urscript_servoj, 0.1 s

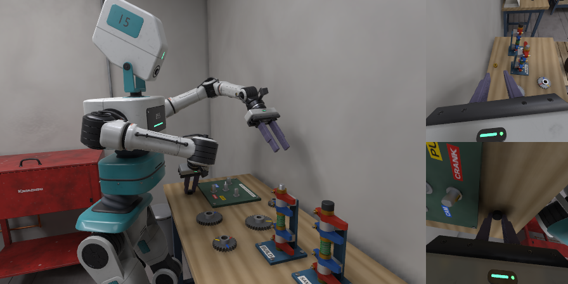R joints 76 -7 -105 97 -97 50 -16, 207 216 20, -26 44 -86, -86 -51 0, 27. L joints 115 29 -110 91 -75 39 9, 599 -8 278, 44 -55 -71, -78 -63 0, 39. Torso joints 356. Base. Camera 482 -966 491, -13 97 -20, 99 13 -3
servoj([1.3315, -0.1308, -1.8259, 1.6987, -1.6971, 0.8722, -0.2802]) # right
rq_move(201) # right
servoj([2.0088, 0.4991, -1.9222, 1.5870, -1.3017, 0.6731, 0.1614]) # left
rq_move(177) # left
set_torso([0.356])
set_base([0.000, 0.000, 0.0000])

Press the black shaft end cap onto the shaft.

servoj([1.3326, -0.1302, -1.8247, 1.6994, -1.6958, 0.8731, -0.2806]) # right
rq_move(255) # right
set_base([0.000, 0.000, -0.0002])
